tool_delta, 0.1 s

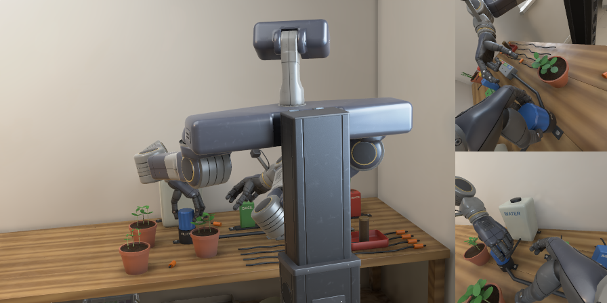R -12 615 2022, -71 69 -13, -18 0 98, 87, tips 15 -4 124, 24 98 125, 6 97 125, -10 40 66, -21 39 60. L -172 665 2047, -9 100 2, -97 -9 21, 48, tips 15 -15 124, 21 -78 126, 4 -79 125, -13 -72 122, -28 -74 109. Base. Camera 754, -1 21 98, 100 5 0

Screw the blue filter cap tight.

R500500500t500500500i500500500m500500500r500500500l499500500 L499500500500501490487t500501500i500499500m500499500r500499500l500499500 B500500500
